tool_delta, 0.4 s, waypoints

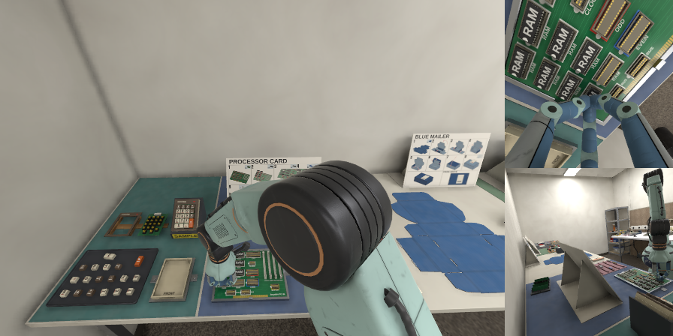R -95 657 304, -1 100 0, 5 0 -100, 0, tips 0 -5 146, 6 4 146, -6 4 146. Base. Camera 691, 0 56 83, 100 0 0

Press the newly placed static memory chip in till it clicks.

R508501476499501500501t500491499i505502498m495502498 B499500500
